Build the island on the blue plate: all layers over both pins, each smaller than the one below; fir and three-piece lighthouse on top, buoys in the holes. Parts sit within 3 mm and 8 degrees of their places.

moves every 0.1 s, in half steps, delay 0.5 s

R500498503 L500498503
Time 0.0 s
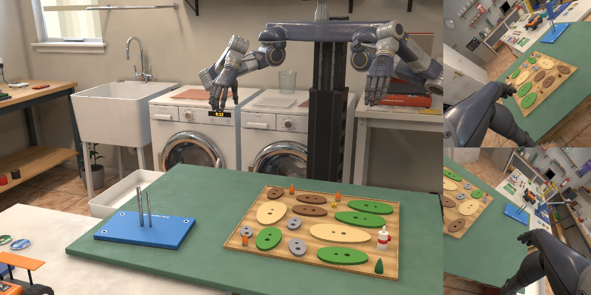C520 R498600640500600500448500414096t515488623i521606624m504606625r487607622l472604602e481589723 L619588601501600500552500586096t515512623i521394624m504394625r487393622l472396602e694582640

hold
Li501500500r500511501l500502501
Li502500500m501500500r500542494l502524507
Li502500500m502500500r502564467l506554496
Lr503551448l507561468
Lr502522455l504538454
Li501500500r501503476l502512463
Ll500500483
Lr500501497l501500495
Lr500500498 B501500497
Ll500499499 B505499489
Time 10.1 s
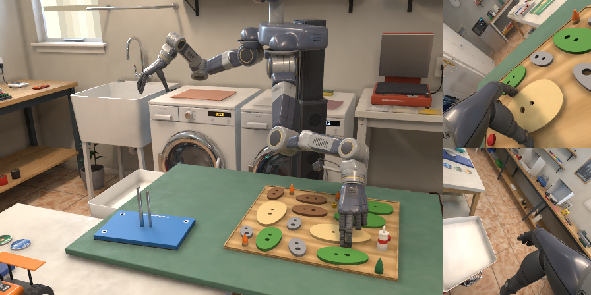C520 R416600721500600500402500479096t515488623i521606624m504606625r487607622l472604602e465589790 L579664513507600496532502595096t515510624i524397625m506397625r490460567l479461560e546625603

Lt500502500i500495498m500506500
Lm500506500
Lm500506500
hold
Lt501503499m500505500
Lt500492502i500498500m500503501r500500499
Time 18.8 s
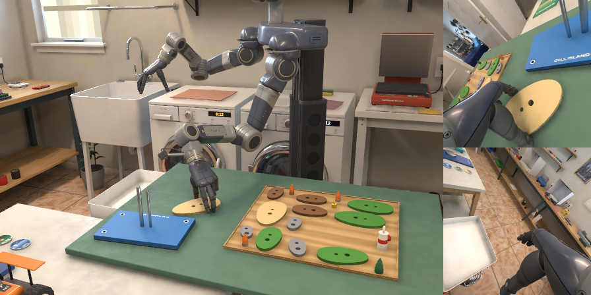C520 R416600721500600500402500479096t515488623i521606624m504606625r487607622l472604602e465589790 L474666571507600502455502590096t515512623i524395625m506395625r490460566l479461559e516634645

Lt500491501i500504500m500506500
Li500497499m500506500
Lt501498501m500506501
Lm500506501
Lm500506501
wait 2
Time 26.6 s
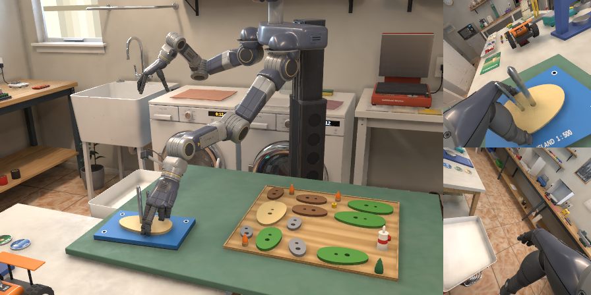C520 R416600721500600500402500479096t515488623i521606624m504606625r487607622l472604602e465589790 L439661530482598502528503596088t515505624i524400626m507402625r490457556l478458551e503615617

L504500502t500502500m500497500
L504480502t500502500m500496500
L505456503t500501500
L518440508501492499500t500502500i500496499m500497500r500500501l500500501
L543444515500482497500i500494498m499498500r500500503l500501504
L574466523499466493500i500495499r500501504l500501503
L599488530499454490500m499499500r500502507l501502505
L610498533501448492500r500501504l501500503
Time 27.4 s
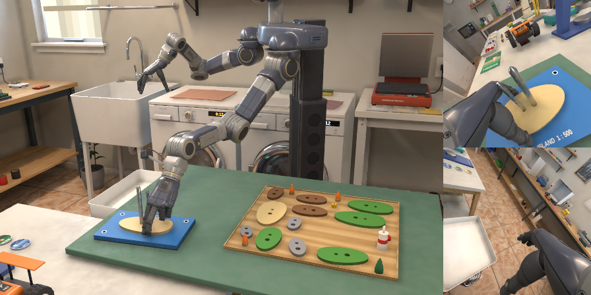C520 R416600721500600500402500479096t515488623i521606624m504606625r487607622l472604602e465589790 L440660530482598503527502596093t515509624i523402627m507399625r490457556l478458551e503615617

L616502534502446490500r500499503l500500503
L616502534503446489500i500499500r500500502l500500502
L616500534503446489500r500501503
L616500534505446490500
L617502532505446490500l501500501
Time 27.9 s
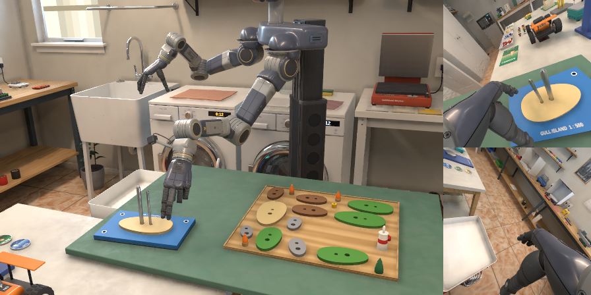C520 R417600721500600500402500479096t515488623i521606624m504606625r487607622l472604602e465589790 L458649535486599498498502600096t515510623i523398625m506396625r490459562l478460556e506623627

L617502532508446491500
L617502532508446491500
L616500531506446492500l500501501
L616504531507446493500
L605512528509450495500
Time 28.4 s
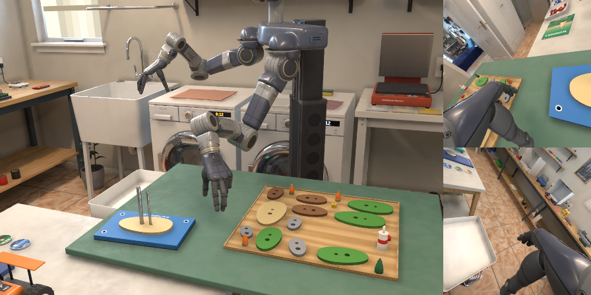C520 R416600721500600500402500479096t515488623i521606624m504606625r487607622l472604602e465589790 L486649543495600496454501589096t515510623i523397625m506396625r490460565l478460558e512629633

L588522524509458495500
L557532516504474496500
L529536509503488497500
L511524503501496499500
L504508502500498500500
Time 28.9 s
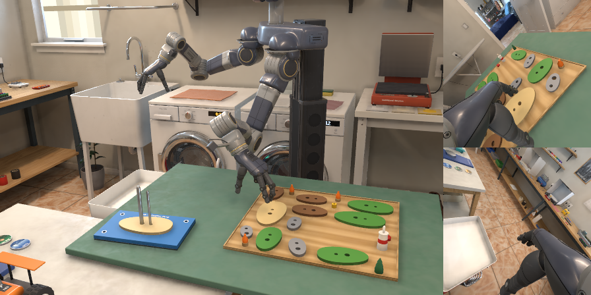C520 R416600721500600500402500479096t515488623i521606624m504606625r487607622l472604602e465589790 L518650552502600501417501555096t515510623i523397625m506396625r490460566l478461560e516632634

hold
hold
hold
hold
L500498500
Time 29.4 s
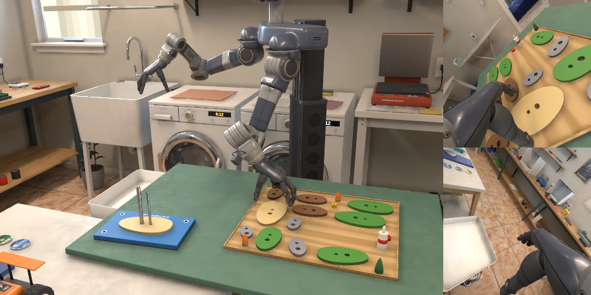C520 R416600721500600500402500479096t515488623i521606624m504606625r487607622l472604602e465589790 L531658556504600506407501536096t515510623i523397625m506396625r490460566l478461560e520634635

hold
L500500500
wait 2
L500516500500502500500
L499534499
L500536500500502500500
L503526500
L503512500
L501504501
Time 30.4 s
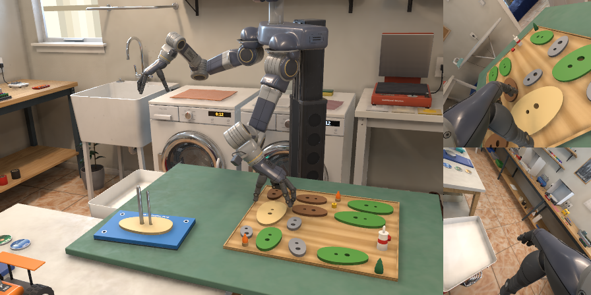C520 R416600721500600500402500479096t515488623i521606624m504606625r487607622l472604602e465589790 L531659555504600506407501536096t515510623i523397625m506396625r490460566l478461560e520634635

hold
Li500498499
Lt500492502i500502500m500505501
Lt500491501i500503500m500506500
Lt500492501
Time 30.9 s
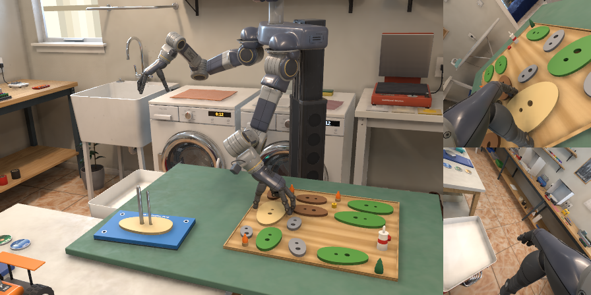C520 R416600721500600500402500479096t515488623i521606624m504606625r487607622l472604602e465589790 L530664555504600506407502537096t515510623i523397625m506396625r490460566l478461560e521635636

Lm500506500
Lt500493501i501495499m500506501
Lt500492501m500506501
hold
hold
Lt500493500
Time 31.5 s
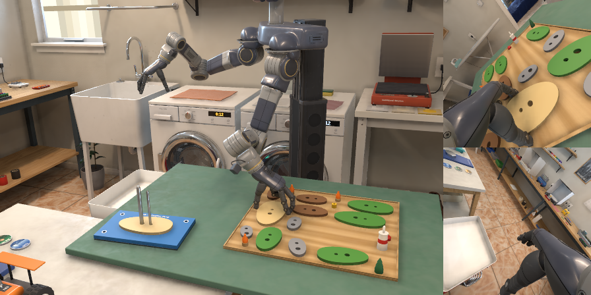C520 R417600721500600500402500479096t515488623i521606624m504606625r487607622l472604602e465589790 L530664555504600506407502537091t515507624i523401626m506400625r490460566l478461560e521635636

hold
Lt501492500m500501500
Lt501492500
Lt501492501i500501500m500503500
Lt501484501i500505501m500508500r500500498l501499498
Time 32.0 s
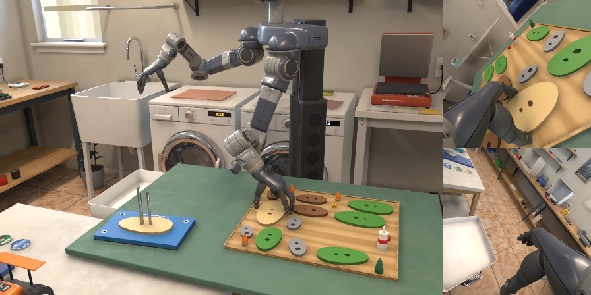C520 R416600721500600500402500479096t515488623i521606624m504606625r487607622l472604602e465589790 L530664555504600506407502537090t515505624i524398626m506401625r490460566l478461560e521635636

Lt501475500i499509502m500513500r500500497
Lt502472500i499508502m500513500l501499497
L503502500t502471499i500508502m500512500r500500497
L503482500r500500497l501500498
L499456499501502499500l500500498
L475438493500512500500m500513500r500500497l500500498
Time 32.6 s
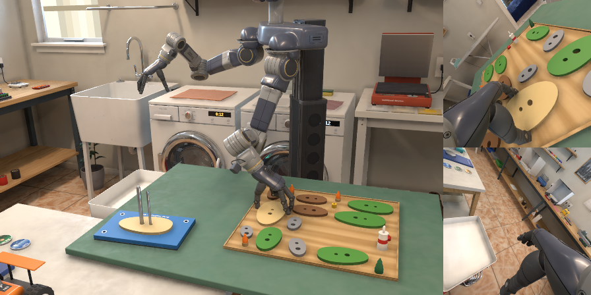C520 R416600721500600500402500479096t515488623i521606624m504606625r487607622l472604602e465589790 L530664555503600506407501537084t514501624i524400626m506403625r490460565l479461559e521635636

L447434485499526501500
L420440480500538500500i499509502r500499497l500499498
L402448474500546500500e460474488
L394452471499548501500
L393454472497548503500t501474499r500499498l500499498
